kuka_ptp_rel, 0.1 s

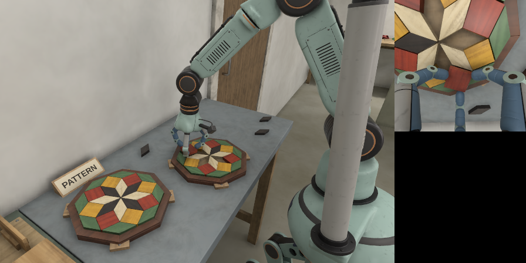R joints -28 17 113 -9 40 -35, 375 205 40, 3 -1 -100, 34 94 0, 47, tips 0 -32 135, 27 15 133, -27 15 133. Torso joints 216. Base. Camera -164 699 525, 62 -61 -49, -69 -72 3

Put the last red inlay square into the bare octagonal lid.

PTP_REL {A1 -0.28, A2 -0.05, A3 0.28, A4 -0.99, A5 -0.48, A6 1.44}
GRIP(31.8)
